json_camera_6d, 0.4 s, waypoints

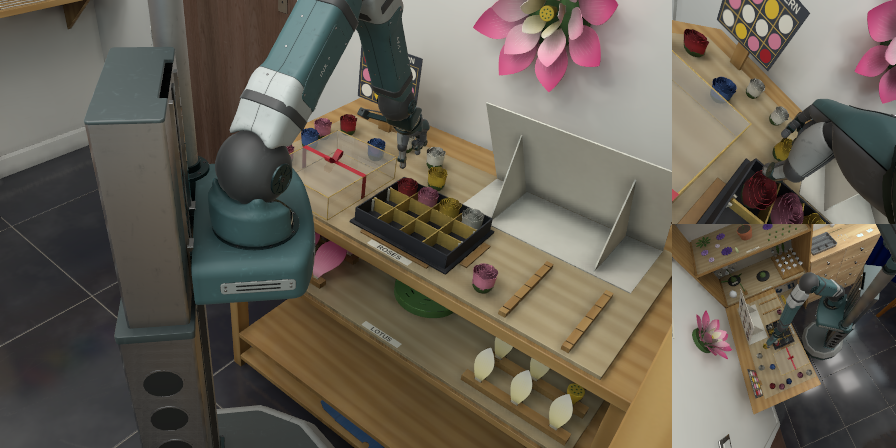R 177 -160 1493, -1 74 67, 60 -53 60, 32, tips 15 14 124, 15 79 125, 6 43 75. Base. Camera 859, 5 -80 -59
{"arm": {"position": [0.177, -0.160, 1.493], "rotation": [-0.803, -0.403, 0.439, 0.596, -0.532, 0.601], "gripper": 0.032, "thumb": [0.015, 0.014, 0.124], "index": [0.015, 0.079, 0.125], "middle": [0.006, 0.043, 0.075]}, "base": [0.000, 0.000, 0.000]}

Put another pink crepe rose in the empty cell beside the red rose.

{"arm": {"position": [0.098, -0.219, 1.568], "rotation": [-0.968, -0.042, 0.247, 0.214, -0.652, 0.727], "gripper": 0.032, "thumb": [0.016, 0.015, 0.124], "index": [0.015, 0.079, 0.125], "middle": [0.006, 0.043, 0.074]}, "base": [0.000, 0.000, 0.000]}
